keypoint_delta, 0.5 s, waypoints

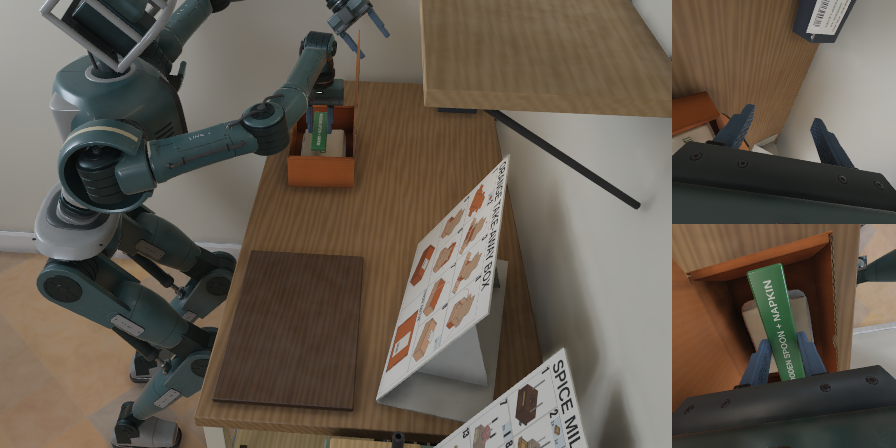R -32 862 1417, -1 100 -1, -100 -1 3, 35. L 102 756 1661, 63 66 -40, 72 -70 -2, 75. Base. Camera 968, 1 63 77, 100 -1 0

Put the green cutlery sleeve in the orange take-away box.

R506546523496500502505500502 L500500500
